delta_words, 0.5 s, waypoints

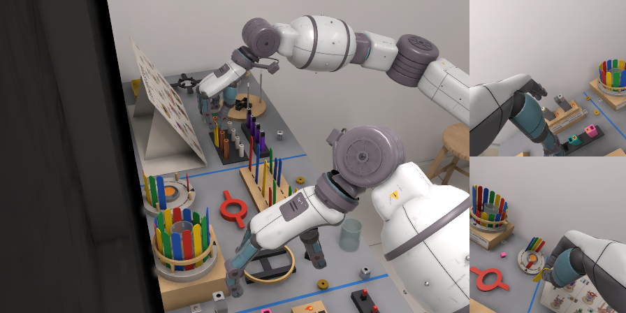R -56 760 1145, -8 100 -4, -94 -9 -32, 0, tips 22 50 153, 25 67 155, 9 56 79. L 65 645 543, 0 100 0, 96 0 27, 119, tips 22 14 152, 30 -130 154, 6 -130 154. Base. Camera 975, 0 61 79, 100 1 0

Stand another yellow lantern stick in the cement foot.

R left 89 down 53 near 34 ccw 8 tipleft 1t501510496i501490496m500499501 L left 1 tipaway 0 B500500500
